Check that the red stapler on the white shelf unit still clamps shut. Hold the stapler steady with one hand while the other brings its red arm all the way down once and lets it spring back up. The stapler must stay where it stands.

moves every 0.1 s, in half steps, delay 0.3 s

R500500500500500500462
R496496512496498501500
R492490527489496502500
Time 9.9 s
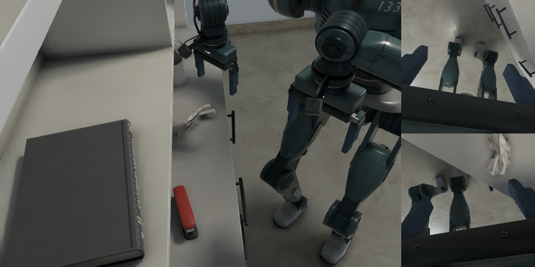C548 R498660442499600499429500570110e489575510 L548635369500600500429501570110e613599335

R487488540481492503500
R484492546475490502500
R486502536475490502500
R491510521479490503500
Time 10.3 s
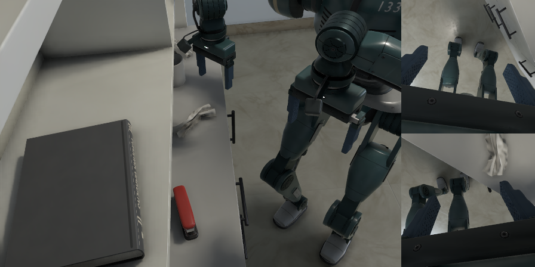C548 R497659447498600492427504568078e490581522 L548635369500600500429500570110e613599335

R490518511481490503500e519680546
R489526504481490503500e529690523
R488538500479492505500e545668509
R490550488479492505500e549620508
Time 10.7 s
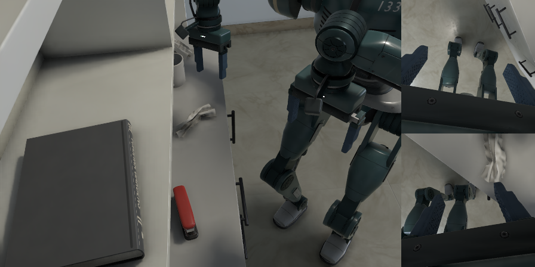C548 R494661452498596474421515559072e494614540 L548635369500600500429500570110e613599335

R492550485481492503500
R494532489488496502500
hold
hold
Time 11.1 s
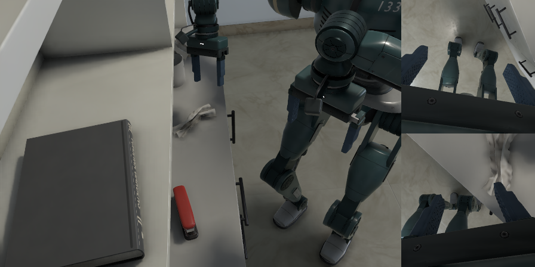C548 R492669450498592461417520553072e504642543 L548635369500600500429500570110e613599335

hold
hold
R499506484498494502500 L482512497498502502460e493494503
R498514463493488505500 L463528492497506506460e487490506
R491522442491484507500 L443542487494508509460e476498508
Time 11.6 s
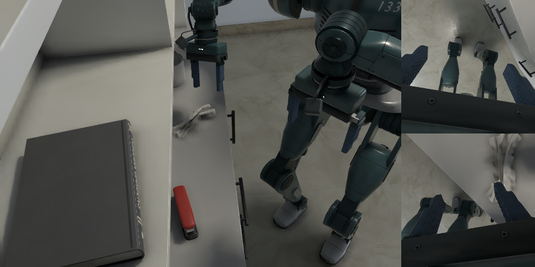C548 R492671450498591459417521552072e505644543 L548635369500600500429501570110e613599335

R487526429489480508500e464506460 L432550485492510511460
R480528422488476510500e471542443 L422560483492512513460
R477526415488472510500 L416562482492512513460
R475524415491470509500 L416562482492512513460
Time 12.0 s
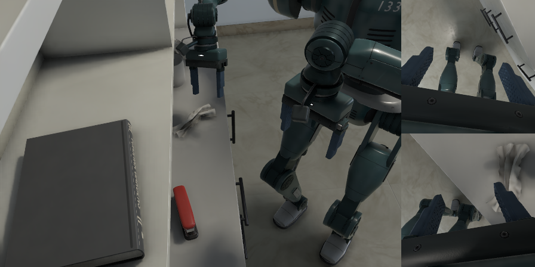C548 R491674441498589455412520543072e499641538 L540642367496600497432500573087e608599337

R473524415492470509500 L416562482492512513460
R471524416494472511500 L416564482490512515460
R471522418496472512500 L416562482490512515460
R468520420496472510500 L415562484492512515463
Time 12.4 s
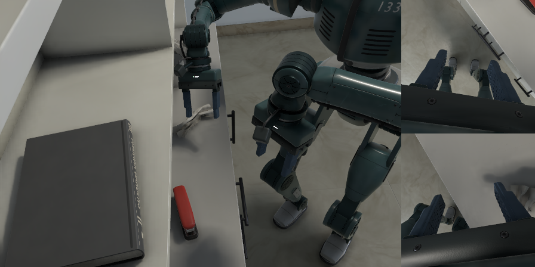C548 R486680424502586449404516523072e495654522 L523655363487599492439499579051e598606340

R468520420496470510500 L416562482492512513500
R466520420496470510500 L414562482492512513500
R466518422496472510500 L416560482492512515500
R467516428498474510500 L421558485492512513500
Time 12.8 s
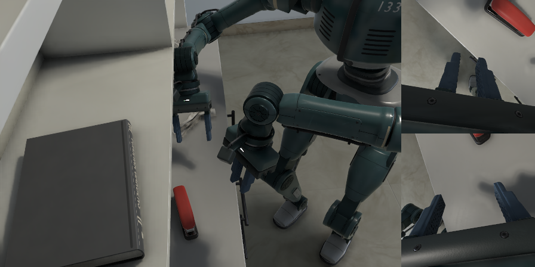C548 R480684407507585447401510503072e492660504 L505668360477597487446499584014e589613346

R470514436499476508500 L431552487492510511500
R476512449499480506500 L443540489494508511500
R482508463499486506500 L457530491494506509500
R491504480 L476516496
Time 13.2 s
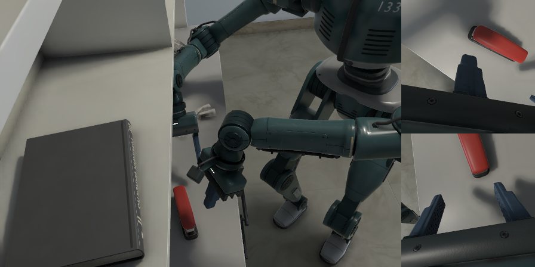C548 R473688391512585448402503482072e490659487 L488680356468593484454500589000e579621355

hold
hold
R500500500
R500504498 L500502498
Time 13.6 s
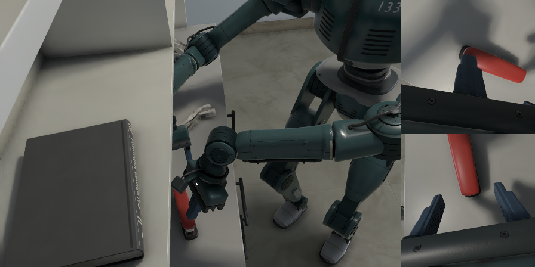C548 R470690384514585449404500473072e489658481 L481685355463591482457500590000e575624359

R502520490 L494506497
R505536483 L488512496
R506550479 L484516497
R506556479 L484518497
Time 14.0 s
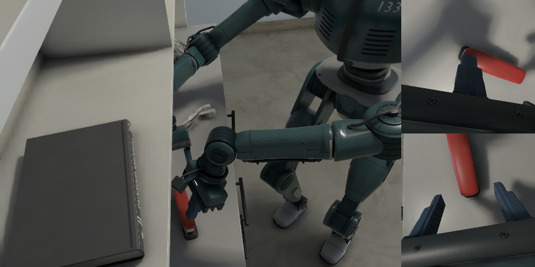C548 R470690384514585449404500474072e490659480 L481686354463591482457500590000e575624359

R505550483 L488518498
R504538488498500500461 L492516499
R501526492 L496510499
R501516496500500500500 L500504500
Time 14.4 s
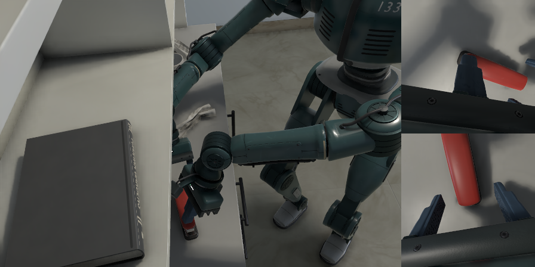C548 R471701380514585449404500473072e493662476 L478689354463591482457500590000e572626364

R500506498 L500502500
R502504500
hold
hold
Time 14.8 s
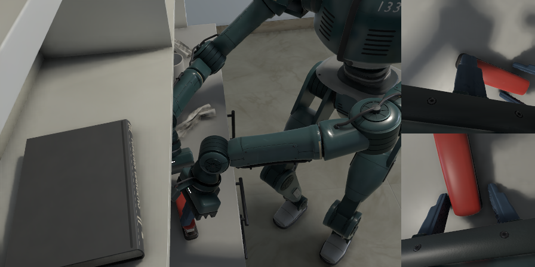C548 R471705378514585449404500474047e494663475 L477691354463591482457500590000e571627365

hold
R504504501500500498496
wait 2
R502504500 L500516498
L502530498
R500504500 L502538500
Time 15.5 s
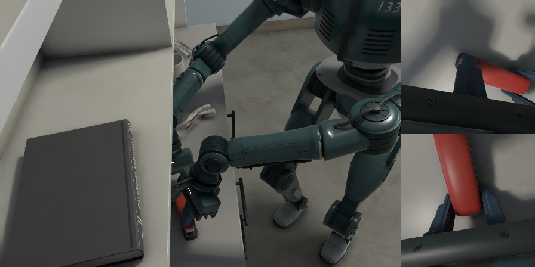C548 R471705378513585448403499474036e494663475 L477691354463591482457500590000e571627365

R498504498 L502546500
L504552503
R496506497 L503556505
L505558505
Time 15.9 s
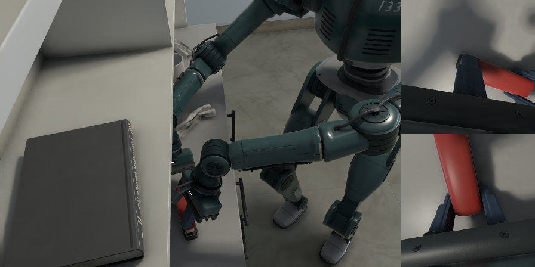C548 R471705378513585448403499474036e494663475 L477694353462591482457500590000e571629366

R494506497 L505556507
hold
hold
R496506497 L503540507
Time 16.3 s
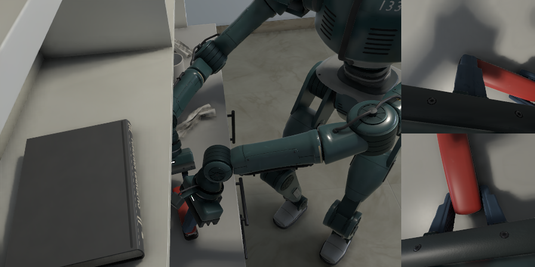C548 R471705378513585448403499474036e494662475 L477697353461590481457500590000e571631366

R498506498 L503526507
R498504500 L501508506
R500504500 L501492506
R502504500 L499482506
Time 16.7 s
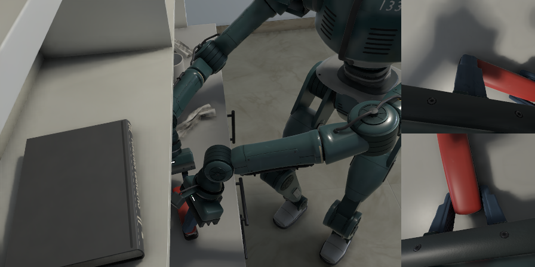C548 R471705378513585448403499474036e494663475 L477697353461590481457501590000e571630366

L500474502
L502460500
R502504500502500500536 L510442502500500500540
L532440505500500500540
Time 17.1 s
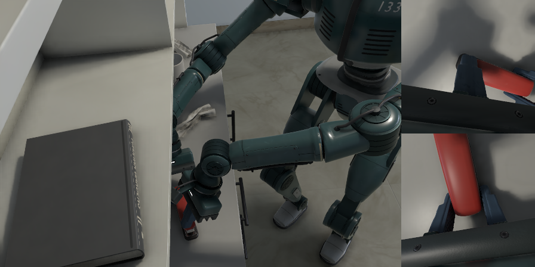C548 R471705378514585448403499474036e494663475 L477692354463591482457500590000e572627365

R500500502 L552444506500500500540
R497486506 L563452508500500500540
R496466512 L565462511500500498540
R497438520 L557472509500500498540
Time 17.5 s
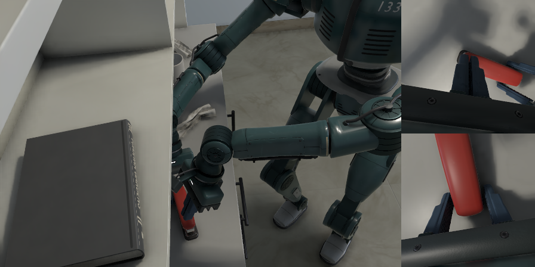C548 R471705378513585449404499474054e494663475 L482681354463591482457500590011e578620356

R499420530500498500538 L546482505502500500540
R511418542 L526492504502500500540
R526428553500500498500 L508498501500500500540
R541452561 L500500502500500498540
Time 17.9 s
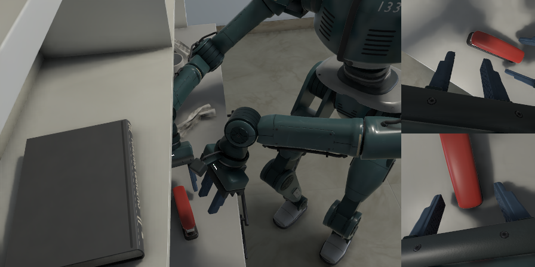C548 R471696382513585449403499474072e491660480 L494673356463591482457500590047e588615346

R549470563 L500502500500500498540
R544484554 L500500500
R534492540
R519496523
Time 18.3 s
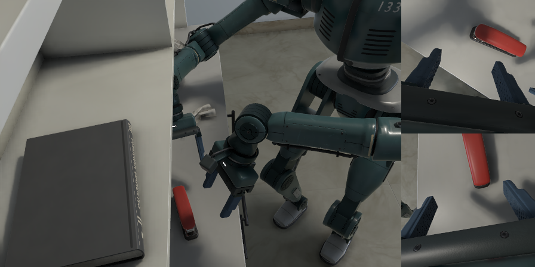C548 R477683393514585449404500474105e489658492 L496673357463591483457500590083e588615346

R507500507
R502502500
hold
hold
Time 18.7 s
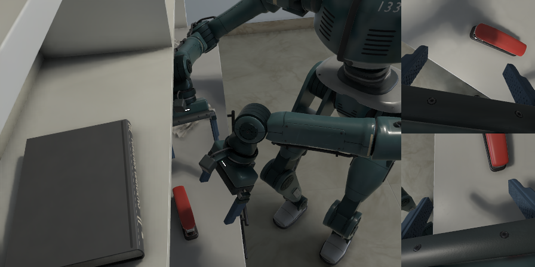C548 R483681400514585449404500474110e490658498 L496673357464591483457500590110e588615346

hold
hold
hold
hold
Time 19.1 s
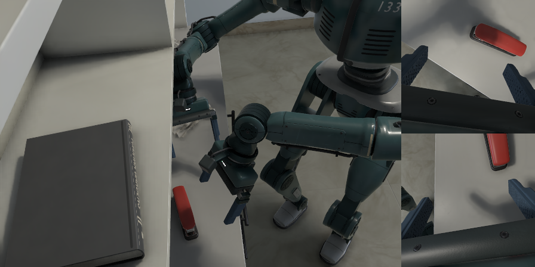C548 R483681400514585449404500473110e490658498 L496673357464591483457500590110e588615346

hold
hold
hold
hold
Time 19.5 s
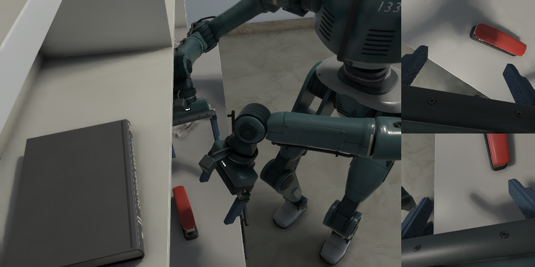C548 R483681400514585449404500473110e490658498 L496673357464591483457500590110e588615346

hold
hold
hold
hold
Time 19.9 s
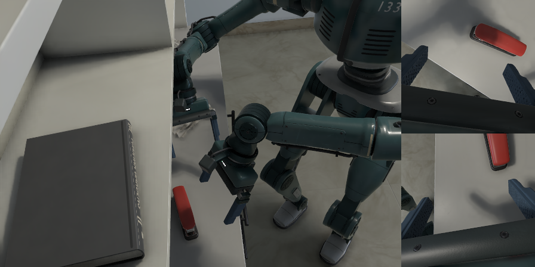C548 R483681400514585449404500473110e490658498 L496673357464591483457500590110e588615346

done
